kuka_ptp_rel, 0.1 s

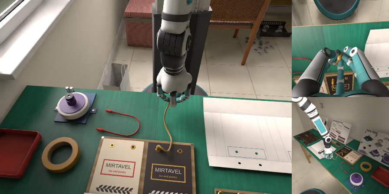R joints 17 53 111 9 23 -49, 473 -113 74, -9 9 -99, 91 40 -5, 11, tips 0 -12 146, 15 -4 147, 7 10 147, -9 13 145, -14 -5 146. Torso joints 854. Base. Camera 929 -216 615, -66 1 -76, 5 100 -3

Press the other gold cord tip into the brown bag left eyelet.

PTP_REL {A1 -1.56, A2 0.37, A3 -1.83, A4 -4.78, A5 0.45, A6 9.25}
GRIP(16.5)
SET_thumb({thumb_x -1.0, thumb_y 6.3, thumb_z -6.1})
SET_index({index_x -7.3, index_y 2.0, index_z -10.1})
SET_middle({middle_x -4.2, middle_y -6.3, middle_z -9.1})
SET_ring({ring_x 5.2, ring_y -6.3, ring_z -9.1})
SET_little({little_x 7.4, little_y 2.1, little_z -9.2})
